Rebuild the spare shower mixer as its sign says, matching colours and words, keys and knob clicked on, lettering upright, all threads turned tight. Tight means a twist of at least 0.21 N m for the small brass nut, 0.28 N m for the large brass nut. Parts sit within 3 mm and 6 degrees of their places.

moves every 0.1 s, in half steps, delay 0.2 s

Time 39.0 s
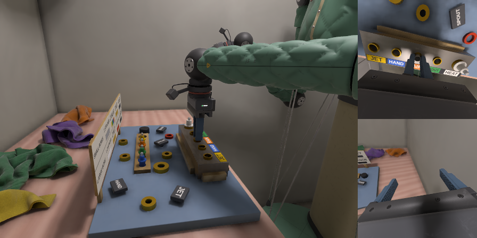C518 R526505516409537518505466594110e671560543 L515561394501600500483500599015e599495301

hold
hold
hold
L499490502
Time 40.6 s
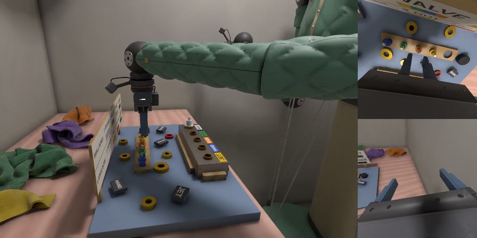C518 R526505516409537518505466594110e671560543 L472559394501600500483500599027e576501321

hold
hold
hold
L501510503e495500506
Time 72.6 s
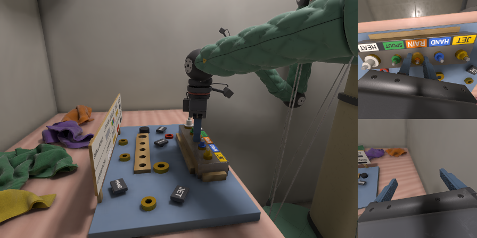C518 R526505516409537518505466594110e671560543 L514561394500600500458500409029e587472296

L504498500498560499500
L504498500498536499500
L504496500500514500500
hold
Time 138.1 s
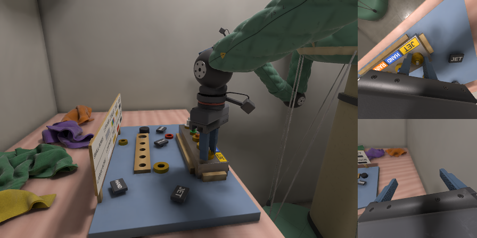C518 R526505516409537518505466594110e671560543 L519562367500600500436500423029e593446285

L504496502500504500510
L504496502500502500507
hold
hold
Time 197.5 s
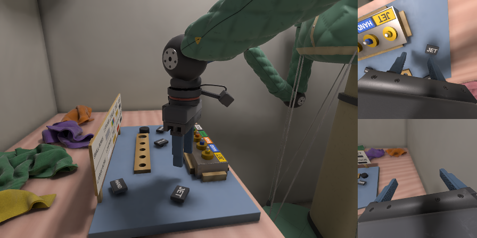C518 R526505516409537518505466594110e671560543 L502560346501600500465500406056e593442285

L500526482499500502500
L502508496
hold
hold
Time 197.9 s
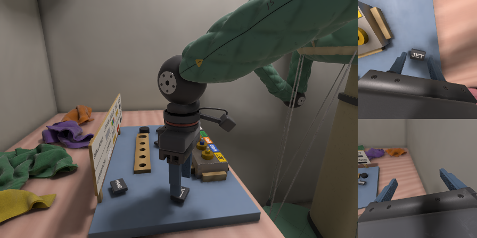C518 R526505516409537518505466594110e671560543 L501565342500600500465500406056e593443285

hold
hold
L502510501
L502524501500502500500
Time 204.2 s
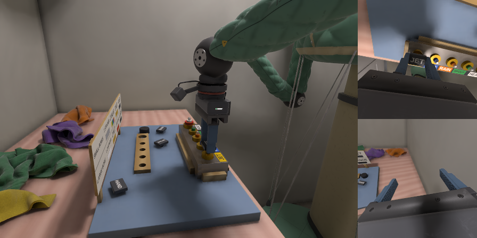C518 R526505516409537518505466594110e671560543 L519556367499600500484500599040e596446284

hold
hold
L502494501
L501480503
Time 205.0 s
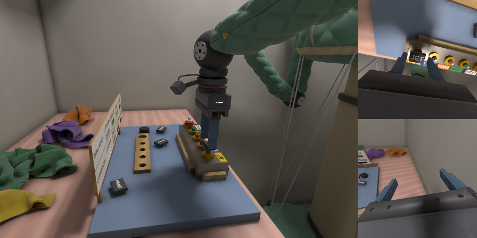C518 R526505516409537518505466594110e671560543 L517550369500600500481500598052e595445284

L426506591500460500492
L424524597498456499500
L425532595500456500500
L431540591499456502500
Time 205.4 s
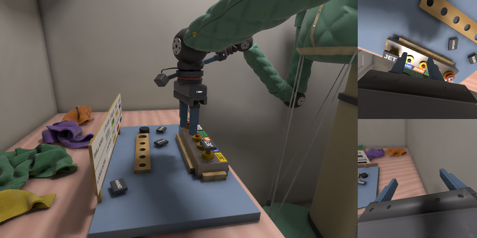C518 R525506516409537518505466594110e671560543 L500552390501600500451501587044e576453295

L439546584499458502500e421552578
L451548566501468503500e437542568
L467542542501482503500e463534547
L486526520
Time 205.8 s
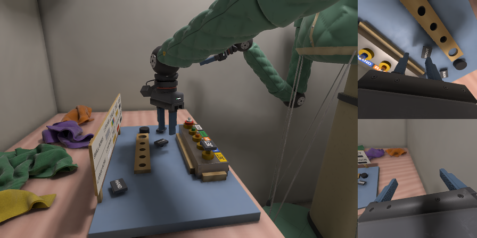C518 R526505516409537518505466594110e671560543 L487563405500600500429500571044e561463310

L499508506500498500500
hold
hold
hold
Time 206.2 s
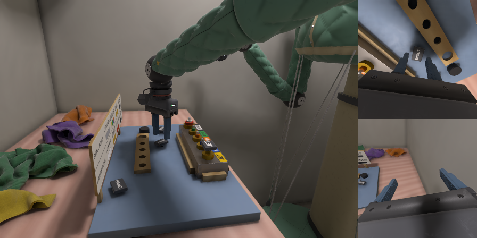C518 R526505516409537518505466594110e671560543 L486565407500600500428500569044e559466314

L502510501
L500524500
L502530501
L502526501499498502480
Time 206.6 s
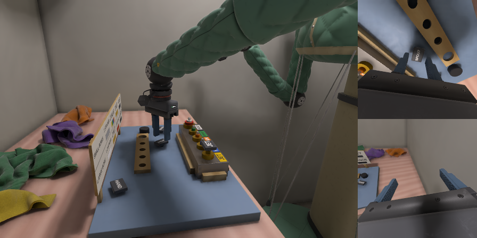C518 R526505516409537518505466594110e671560543 L486568407500600500428500569044e558467314

L502514501
hold
L502496501500500500500
L504494502500502500500
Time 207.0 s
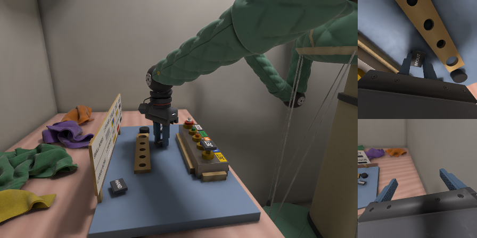C518 R526505516409537518505466594110e671560543 L486572407500600500427500569029e558469315

L506484501500508500494
L511470501500520500500
L519460502500550500500e497476492
L527456504500580500500e500468487
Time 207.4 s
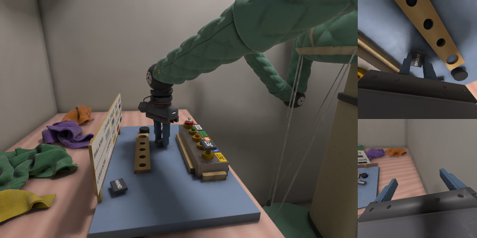C518 R526505516409537518505466594110e671560543 L487569407500600500433500574029e559467314

L534454503500600500500e503468484
L541456502500608500500e502466486
L543458503498608499500
L543460503498608499500
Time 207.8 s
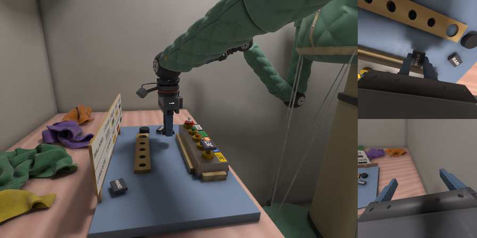C518 R526505516409537518505466594110e671560543 L493560407499600500496500600029e560460310

L545462503501610498500
L547466502501608498500e507470486
L550468501500606500500e506470487
L549474503498602499500e508480488
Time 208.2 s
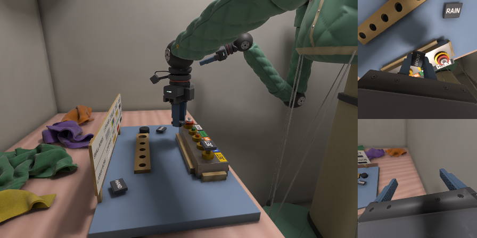C518 R526505516409537518505466594110e671560543 L504552407500600501576500564029e563453305

L543490503498578499500e506490492
L534504503500552500500e504498495
L519506502500528500500e500502500
L508504502
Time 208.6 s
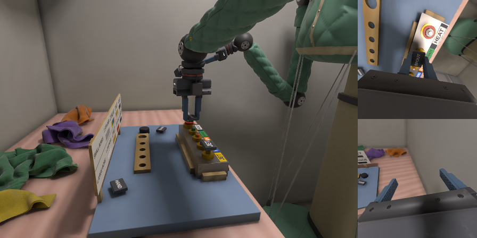C518 R526505516409537518505466594110e671560543 L512551407500600500598500518029e565450303

hold
hold
hold
L502504501
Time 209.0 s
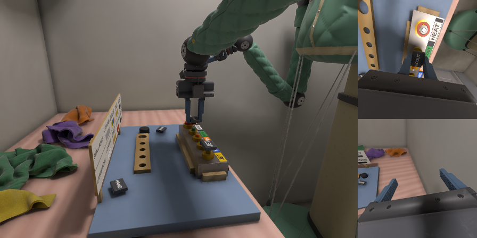C518 R526505516409537518505466594110e671560543 L512552407500600500599500516029e565450303

L502514501
L502522501
L502526501
L502526501
L504530502
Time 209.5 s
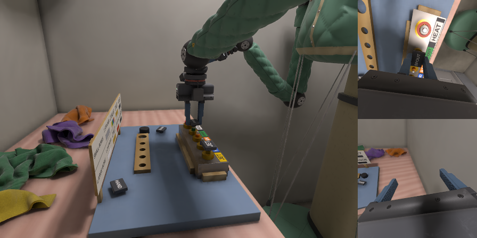C518 R526505516409537518505466594110e671560543 L512556407500600500599500516029e565452304

L504532500
L504532500
hold
hold
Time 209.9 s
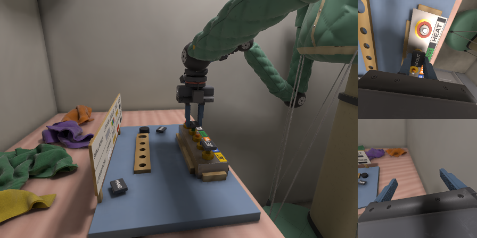C518 R526505516409537518505466594110e671560543 L512556407499600500599501516029e565452304

hold
hold
L504514502
L504500502
L504496502
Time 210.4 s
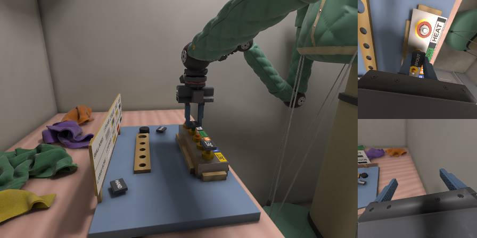C518 R526506516409537518505466594110e670560543 L512556407500600500599500516029e565452304

L504494502
hold
hold
hold
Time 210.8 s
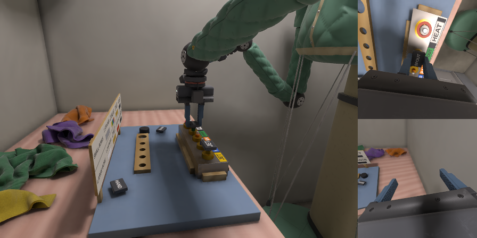C518 R526505516409537518505466594110e671560543 L512556407500600500599500517029e565452303

hold
hold
L504496502500500500513
hold
hold
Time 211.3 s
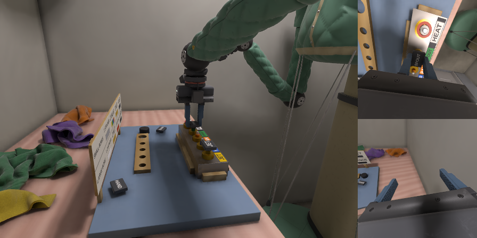C518 R526505516409537518505466594110e671560543 L512556407500600500599500517031e565452303

hold
L502496501
L502484501
L498470504e492484503
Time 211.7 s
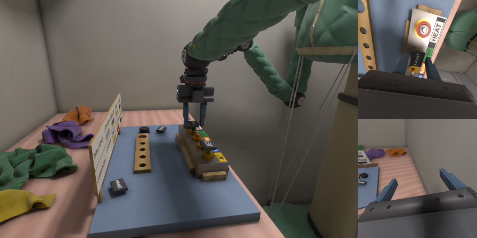C518 R526505516409537518505466594110e671560543 L512555407500600500599500517042e565452303

L487458518500506500500e481484511
L471456537500514500500e466492526
L448474559500522500500e443506551
L432498574500528500503e427514570
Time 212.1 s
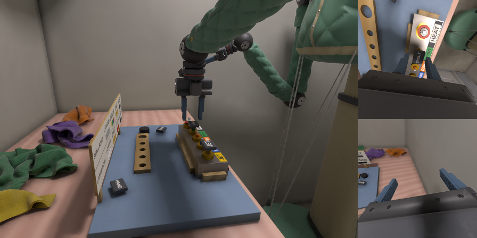C518 R526505516409537518505466594110e671560543 L508547412500600500600500510042e562449305

L424518582500532500500e421520584
L426532582500532500500e424528590
L435548573499532502500e435530587
L447556561499530502500
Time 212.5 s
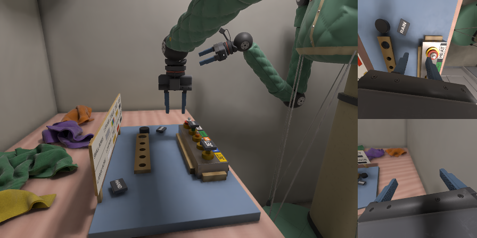C518 R525506516409537518505466594110e671560543 L491553429501600500599499486045e546453322

L464558543499522502500
L481548522501512503500
L494528508
L501510503
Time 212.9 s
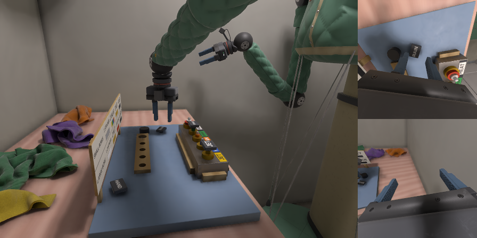C518 R526505516409537518505466594110e671560543 L484564437500600500596500473045e539459334

L502500501500500500500
hold
hold
hold
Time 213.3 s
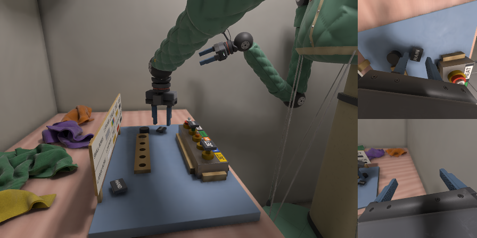C518 R526505516409537518505466594110e671560543 L484565437500600500596500472045e538460335

L502510501
L502522501500502500500
L502528501
L499526502499502502479
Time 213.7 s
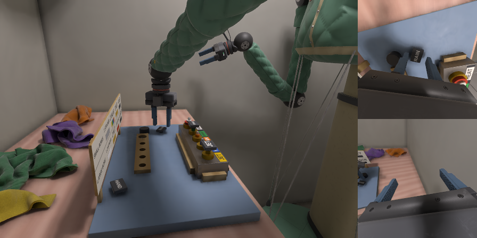C518 R526505516409537518505466594110e671560543 L484568437500600500596500472045e538461335

L502516501
L502502501
L502496501500500500500
L502494501
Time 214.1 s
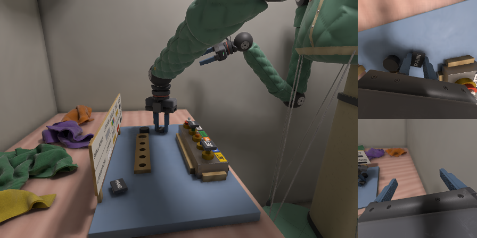C518 R526505516409537518505466594110e671560543 L483572437500600500596500471029e538464336

L504478500500500500494
L506458496500496500500e500482491
L517432477500488500500e510466469
L535412459500480500500e526456446
L551414433500474500500
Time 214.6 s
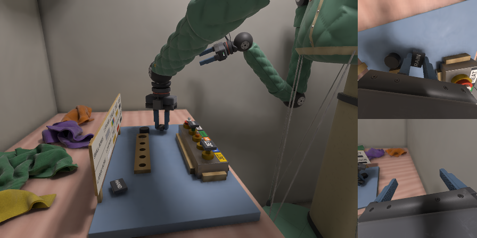C518 R526505516409537518505466594110e671560543 L485564435500600500597500475029e540459332

L567428414500472500500
L574450404501470498500
L575468402499470497500
L575484401498472499500e583478422
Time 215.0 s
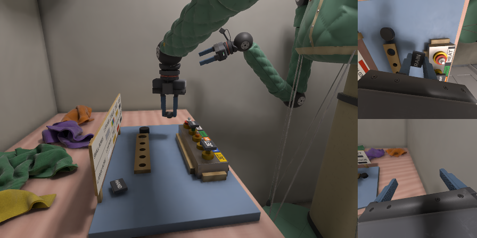C518 R526505516409537518505466594110e671560543 L498549418499600501600501495029e554450313

L573496402498472499500e586478425
L561512422501480498500e569488446
L542524449500488500500
L521518474
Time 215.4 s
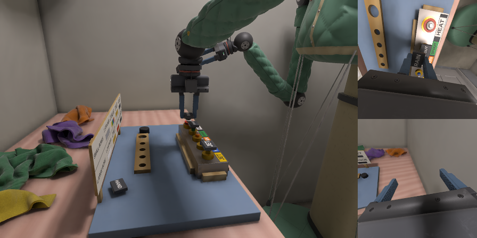C518 R526505516409537518505466594110e671560543 L512549398500600501599500514029e572446297

L507508494
hold
hold
hold
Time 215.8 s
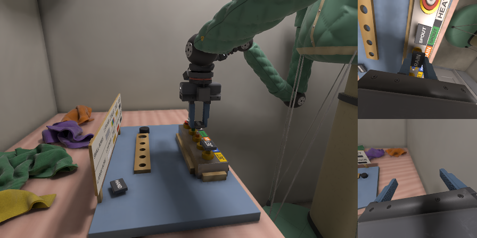C518 R526505516409537518505466594110e671560543 L515552394500600500599500516029e575447295

hold
L502506501
L501516503
L501522503
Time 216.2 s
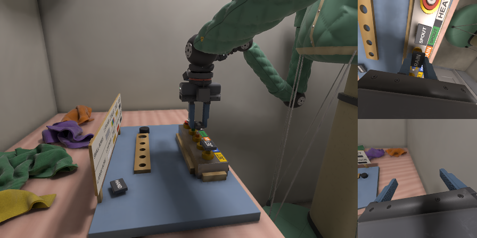C518 R526505516409537518505466594110e671560543 L515552394499600500599500516029e575447295

L501526503
L504528502
L504530502500500500500
L504532502
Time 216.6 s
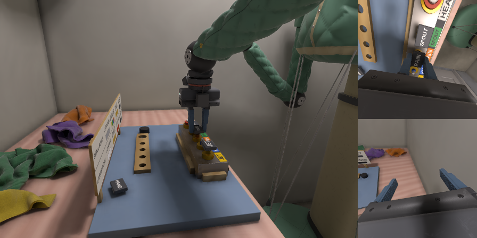C518 R526505516409537518505466594110e671559543 L514556394499600500599501516029e574448296

hold
hold
hold
hold
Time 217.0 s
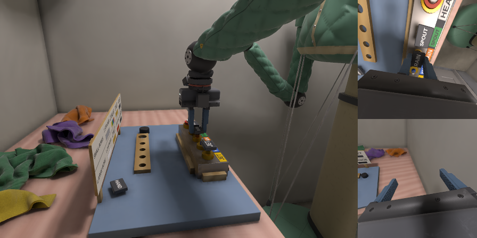C518 R526505516409537518505466594110e670560543 L514556394500600500599501516029e573449296

hold
L504514502
L504500502
L504496502
L504494502
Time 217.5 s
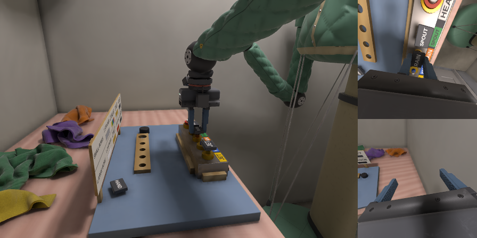C518 R525506516409537518505466594110e670560543 L514556394500600500599500516029e574449296

hold
hold
hold
hold
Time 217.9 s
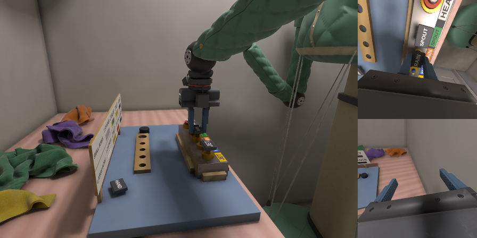C518 R526505516409537518505466594110e671560543 L514556394500600500599500516029e574449296

hold
L504496502500500500513
hold
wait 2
L501494503
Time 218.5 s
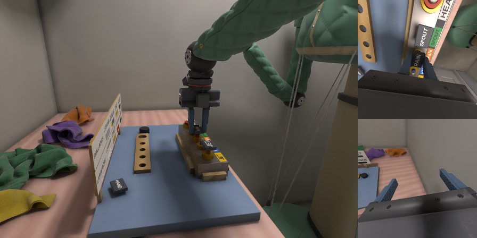C518 R526505516409537518505466594110e671560543 L514556394499600500599501516039e574449296

L501482503
L497470505
L480462519500496500500
L460464539500494500500e455494530
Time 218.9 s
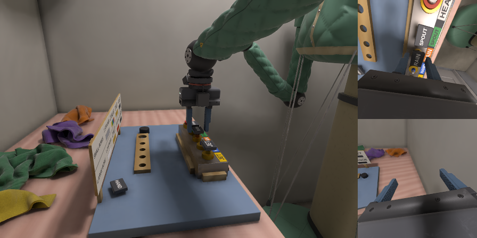C518 R526505516409537518505466594110e671560543 L514553394500600500599500516042e575448295

L436480561500488500500
L419496575500484500511
L412510580500482500500
L409516581500482500500e415530586
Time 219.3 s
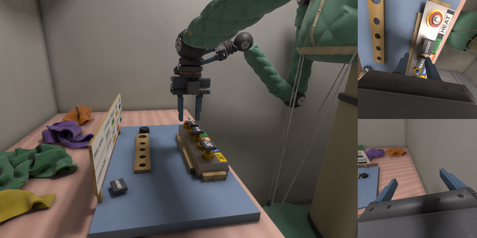C518 R526505516409537518505466594110e671560543 L504548404500600500597500523042e562449305

L417524578500482500500e422528587
L418528576499482502500e429534590
L419534573499482502500e433536595
L426540569499484502500
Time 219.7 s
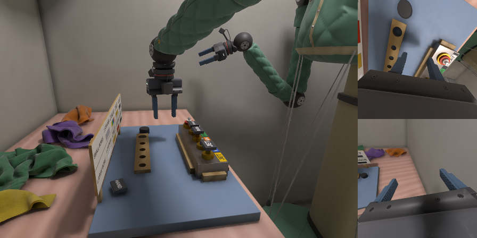C518 R526506516409537518505466594110e671560543 L484553421501600500593499536053e546455323

L444540553499488502500
L463536536
L482522516501498503500
hold
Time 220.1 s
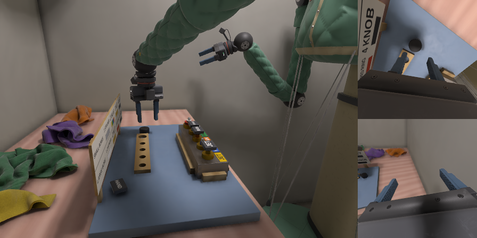C518 R526505516409537518505466594110e671560543 L468563435501600500589500546053e537462338

L503498499
hold
hold
hold
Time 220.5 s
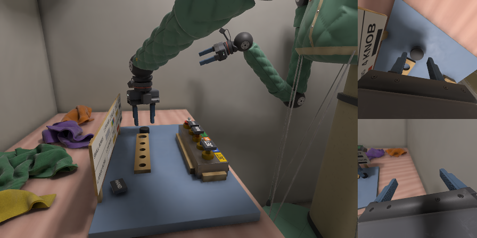C518 R526505516409537518505466594110e671560543 L467564435500600500589500546053e536462339

L502514501
L502528501
L502534501
L500528500500500500479
